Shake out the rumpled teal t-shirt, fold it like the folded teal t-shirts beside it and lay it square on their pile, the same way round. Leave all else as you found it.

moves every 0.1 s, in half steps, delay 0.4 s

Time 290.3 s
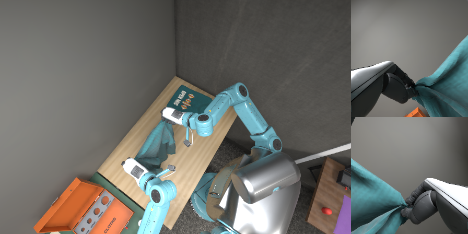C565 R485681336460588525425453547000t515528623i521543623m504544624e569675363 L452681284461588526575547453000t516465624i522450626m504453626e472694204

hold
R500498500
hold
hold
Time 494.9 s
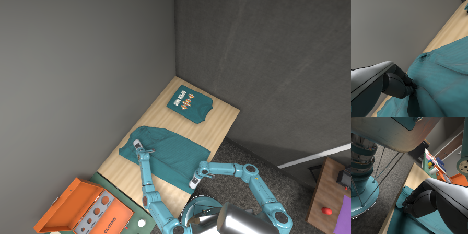C565 R528838274500600500433500426000t514540624i521546624m504546624e612785286 L421838350484596522557527422000t511456624i523449626m504452625e459790250

Rt500492500i499508499m500507500 Lt502518500i499492499m501496499
Ri500501500 L500502500t502514499i500499499
Rt500501500 Lt501510500
Lt500507500i501502500
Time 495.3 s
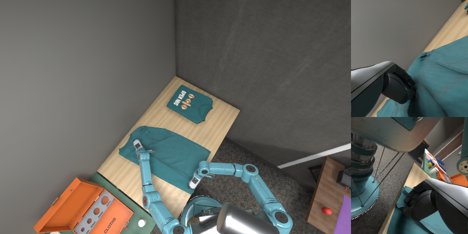C565 R528838274500600500433500426021t515529624i522565626m504565625e612785286 L421838350484596522557527422020t515468624i522435626m503432627e459790250

Lt500504501
Lt499502501
Lt499501501
Lt499500501
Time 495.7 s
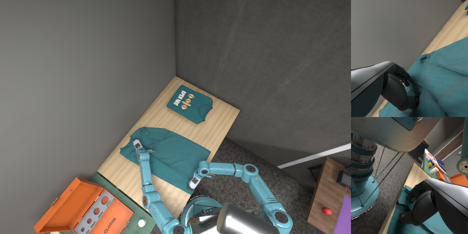C565 R528838274500600500433500426036t515521624i521572625m504572625e612785286 L421837350484596522557527422040t517483623i521427625m504428626e459789250

Lt499500501
R500492500 L500496500t499499501
R500474502 L500476502t499498501
R502456504e503474516 L502456502e484488495
R502448504 L502444504t499497500
R506454510500504498500 L506450500t500497499
